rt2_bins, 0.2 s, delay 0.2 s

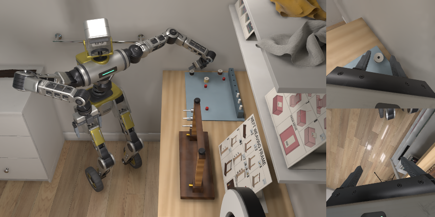R 376 -275 272, 0 0 -100, 0 100 0, 110. L 110 668 84, -67 -5 -74, -7 100 0, 54. Base. Camera 1466 -664 1437, -58 45 -68, 62 79 0

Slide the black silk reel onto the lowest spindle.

0 128 128 128 128 128 128 0 128 128 128 128 128 128 129 128 128 128
